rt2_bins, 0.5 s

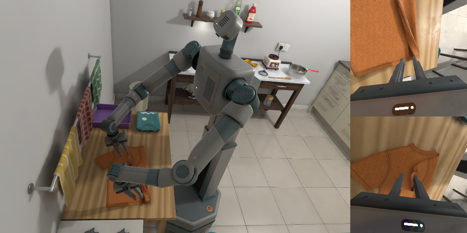R 540 -123 60, -31 9 -95, -91 26 32, 34. L 557 195 57, -41 12 -90, -87 24 43, 29. Base. Camera 811 823 1238, -41 -64 -65, -89 43 13

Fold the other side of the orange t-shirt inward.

0 153 121 143 121 98 129 187 163 117 137 117 88 129 196 128 128 128
